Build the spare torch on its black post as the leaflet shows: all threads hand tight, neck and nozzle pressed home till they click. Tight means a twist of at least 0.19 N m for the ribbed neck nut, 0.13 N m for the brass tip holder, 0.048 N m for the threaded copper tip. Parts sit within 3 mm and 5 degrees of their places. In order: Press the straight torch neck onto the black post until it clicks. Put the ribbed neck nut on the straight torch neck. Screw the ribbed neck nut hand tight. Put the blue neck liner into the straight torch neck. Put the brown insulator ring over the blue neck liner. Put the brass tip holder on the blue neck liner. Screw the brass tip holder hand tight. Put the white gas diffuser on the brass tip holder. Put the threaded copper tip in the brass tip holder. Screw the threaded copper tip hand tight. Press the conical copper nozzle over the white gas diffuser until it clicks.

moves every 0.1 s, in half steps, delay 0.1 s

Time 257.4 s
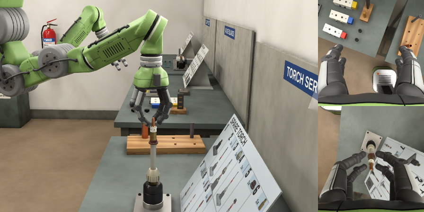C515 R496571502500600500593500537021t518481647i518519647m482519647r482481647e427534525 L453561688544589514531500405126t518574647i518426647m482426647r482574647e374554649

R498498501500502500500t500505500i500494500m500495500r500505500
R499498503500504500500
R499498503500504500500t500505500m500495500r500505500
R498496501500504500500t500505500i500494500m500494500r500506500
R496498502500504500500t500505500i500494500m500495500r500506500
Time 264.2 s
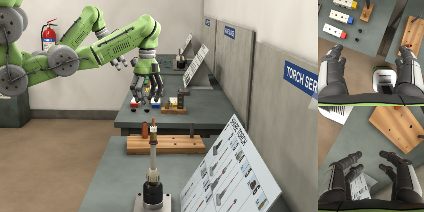C515 R490576581500600500568500573040t518472647i518528647m482528647r482472647e421538556 L453561689544589514531500405126t518574647i518426647m482426647r482574647e374554649

R485516543502402499500
R488516539500402500500
R492514539500402500500
R496516537500404500500
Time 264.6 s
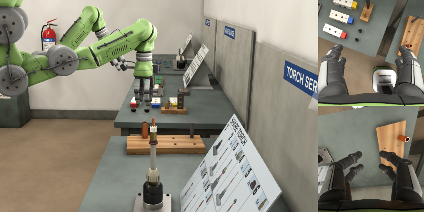C515 R487580591500600500505500600040t518472647i518528647m482528647r482472647e420538559 L453561689544589514531500405126t518574647i518426647m482426647r482574647e374554649

R497518535500402500500
R499518536502402499500
R501518535503402501500
R504516536502402499500
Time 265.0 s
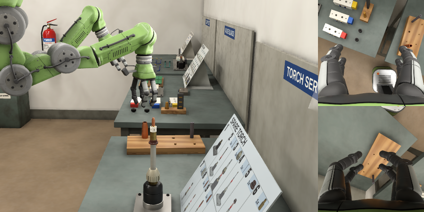C515 R487584598500600500440500580040t518472647i518528647m482528647r482472647e420537562 L453561689544589514531500405126t518574647i518426647m482426647r482574647e374554649

R506518535500402500500
R506518537502402499500
R507520539500402500500
R508520540492404497500
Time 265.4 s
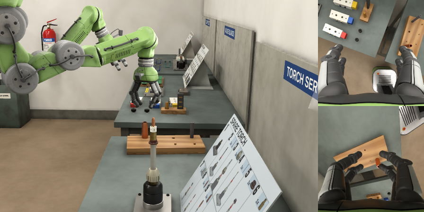C515 R488588606499600500403499522040t518472647i518528647m482528647r482472647e423535567 L453561689544589514531500405126t518574647i518426647m482426647r482574647e374554649

R506518541484404494500
R504516545480406490500
R501518544478406486500
R498518543478406482500
